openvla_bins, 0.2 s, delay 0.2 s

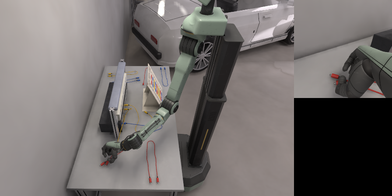R -259 391 1218, -41 87 28, -67 -50 55, 7, tips 23 36 127, 24 73 128, 8 52 88, -13 48 78. Base. Camera 1977, -1 -73 -68

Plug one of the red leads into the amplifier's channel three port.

125 131 129 125 135 135 28 128 128 128 128 128 128 128 128 128 128 128 128 128 128 128
